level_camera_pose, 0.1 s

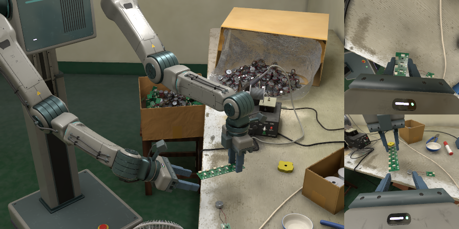R 39 810 1034, 85 47 25, 28 0 -96, 60. L 181 813 1112, 1 100 0, 37 -1 -93, 34. Camera 1654, -1 49 87, 100 2 0
R510702508585547525528500404060 L545703528501600500537499407034

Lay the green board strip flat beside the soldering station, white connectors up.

R504702504585547525528500404060 L543703543502600498554497416000
